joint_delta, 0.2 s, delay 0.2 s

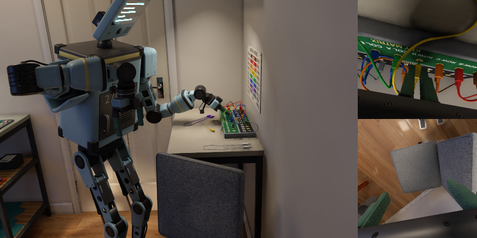R joints 131 58 -110 122 -75 86 -119, 377 -265 247, 0 0 -100, 1 100 0, 110. L joints 5 18 32 118 14 -69 8, 407 554 58, 67 38 -64, -49 87 1, 11. Torso joints 498. Base. Camera 1125 -1091 637, -51 80 -32, 85 52 -6

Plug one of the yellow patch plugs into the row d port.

R501497501499501501501500 L501500497479503506497489 B500500500
